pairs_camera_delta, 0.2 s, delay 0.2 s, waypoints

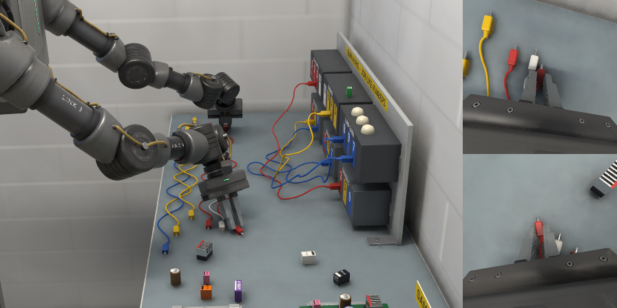R 10 168 1567, 30 95 -8, -85 23 -47, 13. L -19 -97 2163, 1 51 86, 100 -2 0, 13. Base. Camera 813, -2 -91 -41

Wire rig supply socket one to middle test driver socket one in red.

R: position x=+0 y=-19 z=-8 rotation rx=-0.5 ry=-0.1 rz=+0.1 grip=-13 | L: position x=+0 y=-20 z=-9 grip=-13 | base forward=+0 left=+0 turn_left=+0.0
